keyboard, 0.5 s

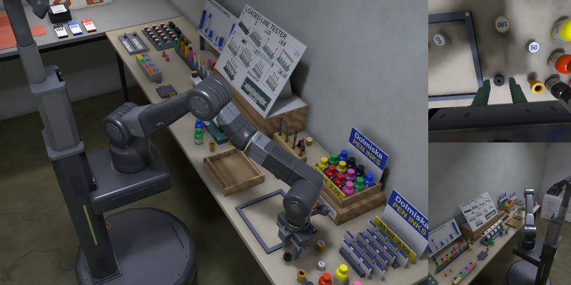R 220 1045 723, 0 100 0, 45 0 -89, 37. Base. Camera 1088, 0 65 76, 100 1 0

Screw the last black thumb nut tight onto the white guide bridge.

> a4 f25 s1
